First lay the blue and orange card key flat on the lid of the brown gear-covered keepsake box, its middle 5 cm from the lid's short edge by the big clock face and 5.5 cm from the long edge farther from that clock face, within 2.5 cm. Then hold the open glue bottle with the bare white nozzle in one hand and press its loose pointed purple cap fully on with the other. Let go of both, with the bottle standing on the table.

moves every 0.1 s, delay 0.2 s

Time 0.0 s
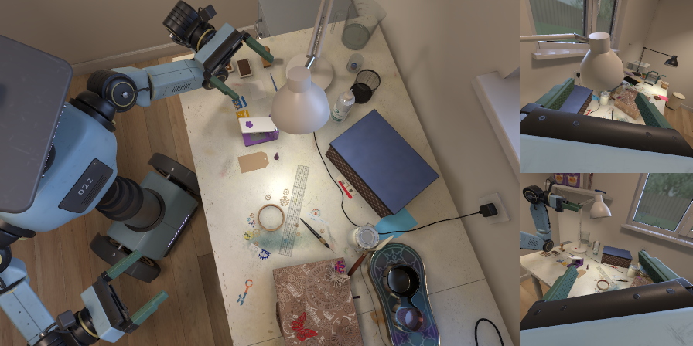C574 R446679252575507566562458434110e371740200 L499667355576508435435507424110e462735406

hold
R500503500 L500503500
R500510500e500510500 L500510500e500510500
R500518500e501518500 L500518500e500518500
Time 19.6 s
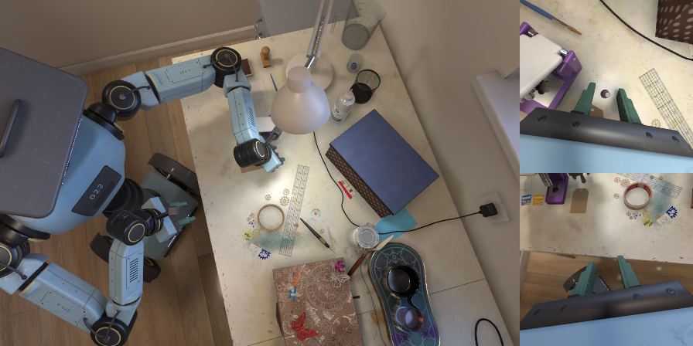C574 R450744294549582529552500414039e404741218 L516771345542587528554501416039e475728403

L500500500
hold
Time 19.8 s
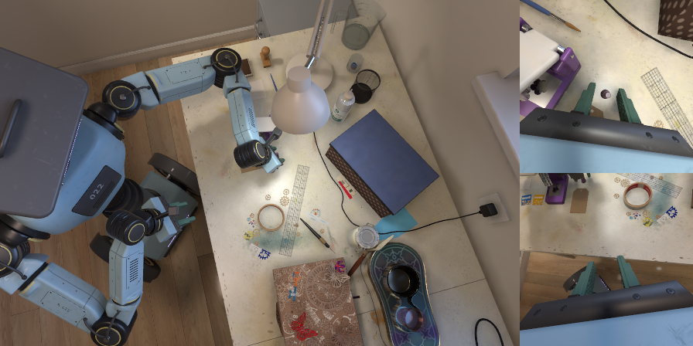C574 R450744294549582530552500414039e404741218 L516772345542587527554501416039e475728403

L500500500500500500461
hold
hold
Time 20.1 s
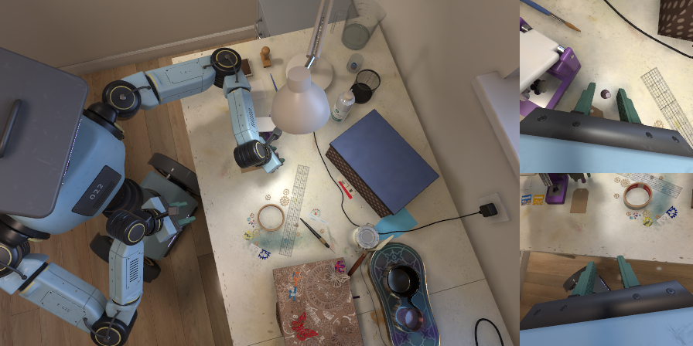C574 R450744294549582530552500414039e404741218 L516772345542587527554501416039e475728403

hold
L500499500
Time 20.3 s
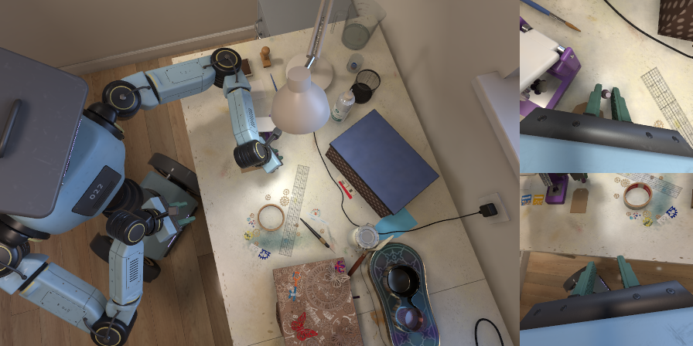C574 R450744294549582530552500414039e404741218 L516772345542587527554501416015e475728403

L499491499
L496481496499502500500
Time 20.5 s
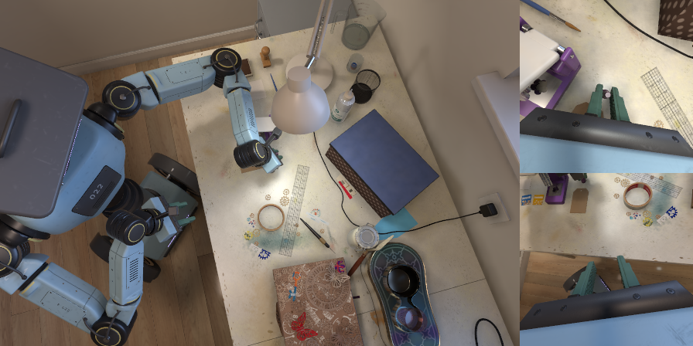C574 R450744294549582530552500414039e404741218 L516772345542587527554501416014e475728403

L491475489499507500500
L485475483500512500500e505488495
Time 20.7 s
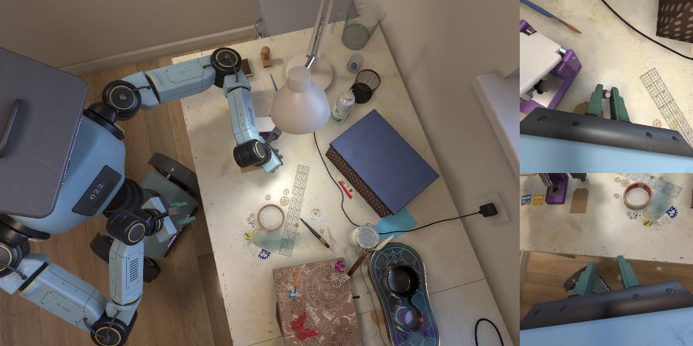C574 R450744294549582530552500414039e404741218 L516769345542587527554501416014e475727403

L481484477501515500500e506487495
L479493474500518500500
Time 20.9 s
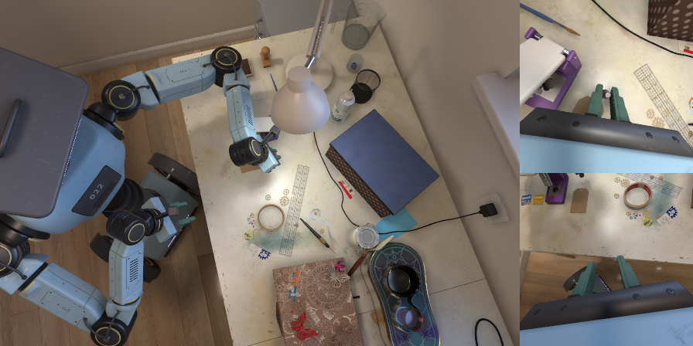C574 R450744294549582530552500414039e404741218 L514764342544587524548500412014e475726403

L478499473500519500500
L478502474500519500500
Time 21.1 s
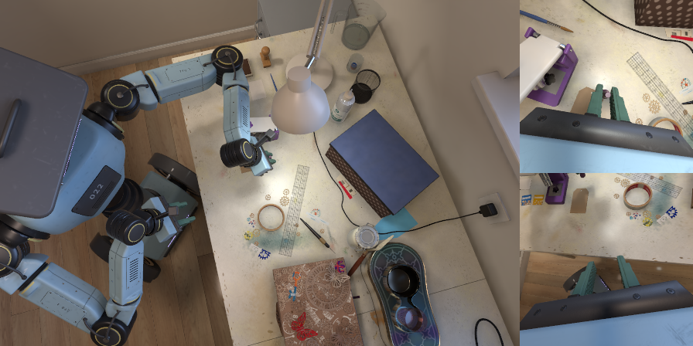C574 R450744294549582530552500414039e404741218 L509761337546587519537501407014e477723401

L478503475500519500500
L478504475500519500500
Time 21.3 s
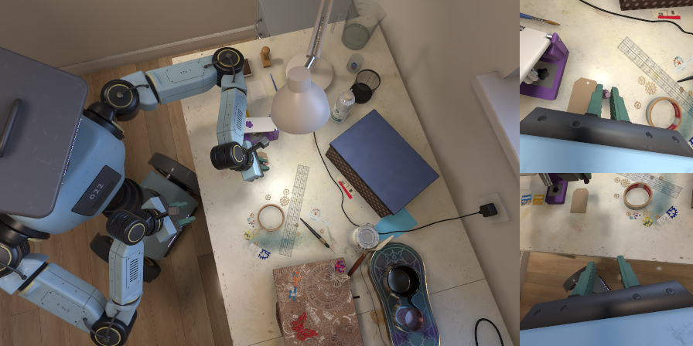C574 R450744294549582530552500414039e404741218 L503761330549586510519500402014e478723399

L481510477500516500500
L484517481500512500500
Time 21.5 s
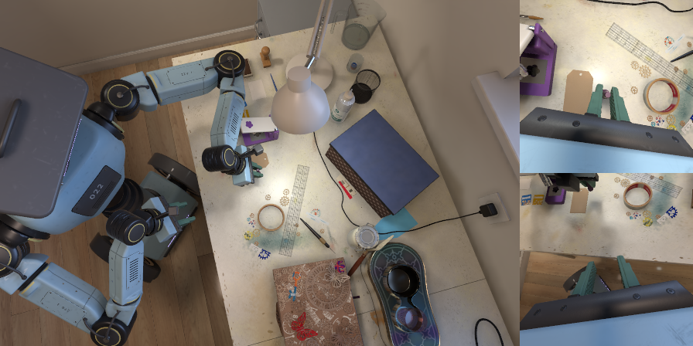C574 R450744294549582529552500414039e404741218 L498761325550586503505500400014e478724397

L489520488500507501500
L494519494500503500500
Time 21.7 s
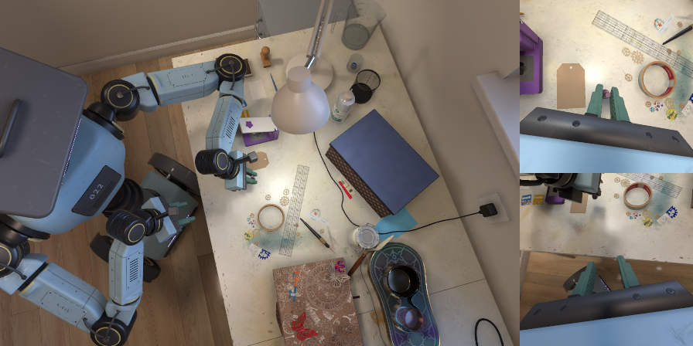C574 R450744294549582530552500414039e404741218 L495764321550586499498500400014e479725396

L498516497
L499510499
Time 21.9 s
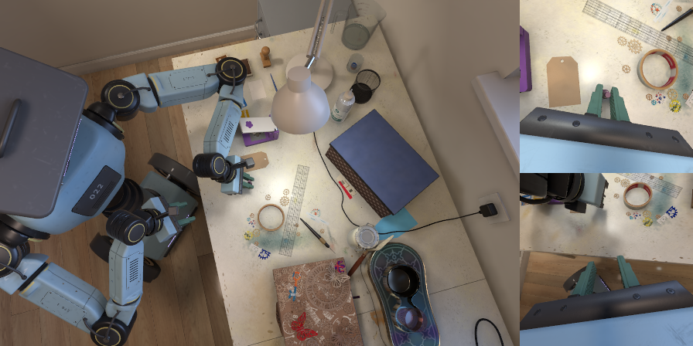C574 R450744294549582529552500414039e404741218 L493768319550587497493501400014e479728395

L500505500
hold
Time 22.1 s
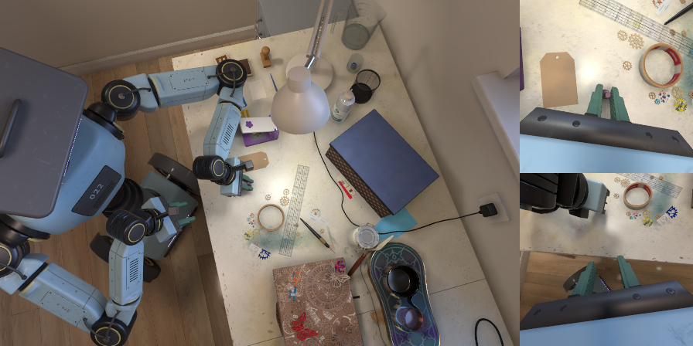C574 R450744294549582529552500414039e404741218 L493771319550586497493501400014e478730394

hold
L500501500500500500522
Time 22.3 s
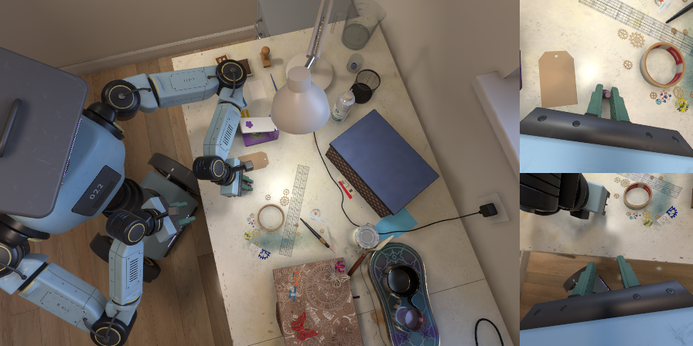C574 R450744294549582529552500414039e404741218 L493772319550586497493500400014e478730394

hold
hold
hold
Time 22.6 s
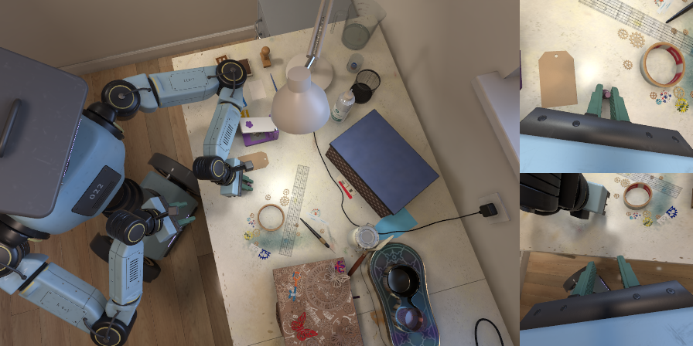C574 R450744294549582530552500414039e404741218 L493772319550586497493500400016e478730394

L500495501
L498486501
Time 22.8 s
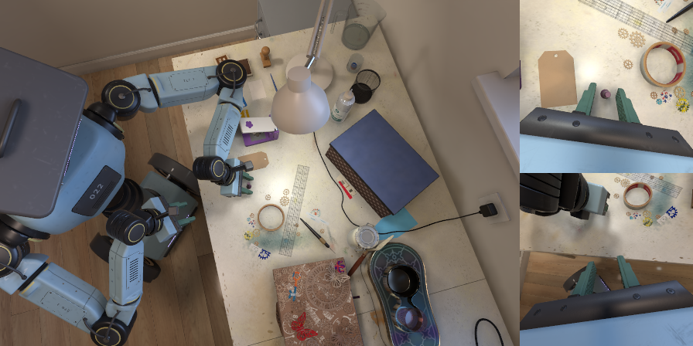C574 R450744294549582530552500414039e404741218 L493772319550586497493500400036e478730394

L498473502
L501462505500500499500e504481503
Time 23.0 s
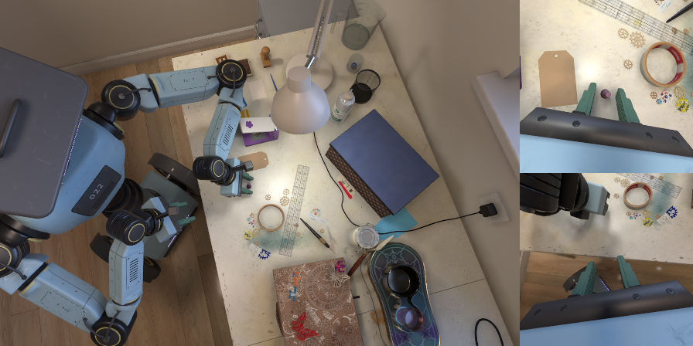C574 R450744294549582530552500414039e404741218 L493771319550586497493500400036e478730394

L514465513499501497507
L532478523499501494500
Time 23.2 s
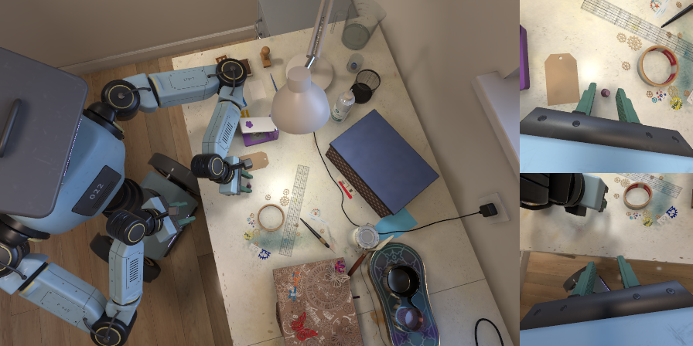C574 R450744294549582530552500414039e404741218 L492766319550586497493500400036e479728394

L544490530500501493510
L548494532500501492500
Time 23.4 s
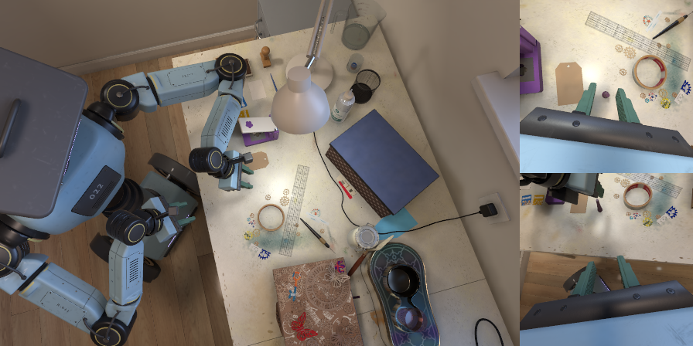C574 R450744293549582530552500414039e404741218 L496757323553585495492500400043e477722401

L548495532499501491506
L548494533499500491500
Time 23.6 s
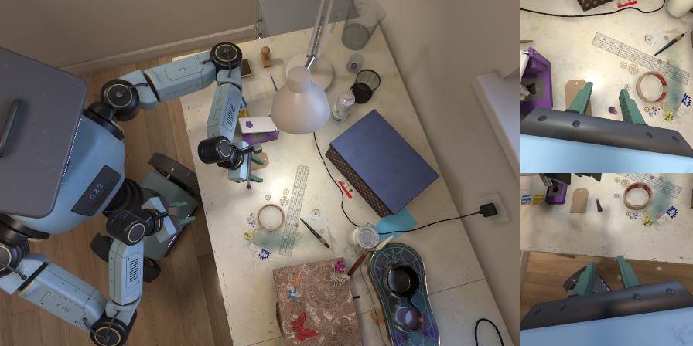C574 R450744294549582530552500414039e404741218 L504755328556583495492500400048e475720405

R504501502 L548494534499500491506
R510503506 L547494534499501491500
